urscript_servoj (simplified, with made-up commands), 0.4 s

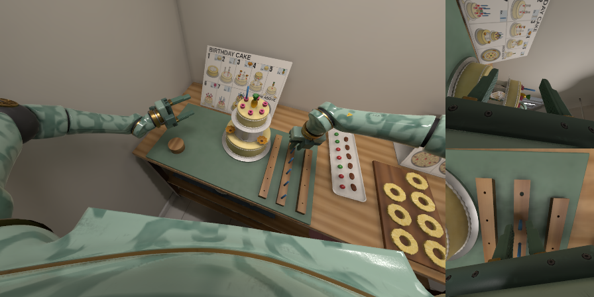R joints 83 44 -109 91 -125 69 -145, 498 -259 79, 14 0 -99, -1 -100 -1, 22. L joints 78 50 -121 80 -102 -54 120, 569 205 195, 63 -78 1, 0 1 100, 72. Torso joints 412. Base. Camera 112 9 615, 53 7 -84, 12 -99 0
right: servoj([1.4493, 0.7648, -1.9039, 1.5804, -2.1789, 1.2018, -2.5253])
right: rq_move(204)
left: servoj([1.3580, 0.8642, -2.1104, 1.3988, -1.7784, -0.9459, 2.0902])
left: rq_move(88)
set_torso([0.412])
set_base([0.000, 0.000, 0.0000])

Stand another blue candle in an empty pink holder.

right: servoj([1.4161, 0.7511, -1.9047, 1.5512, -2.1885, 1.1687, -2.5139])
set_base([0.000, 0.000, 0.0005])
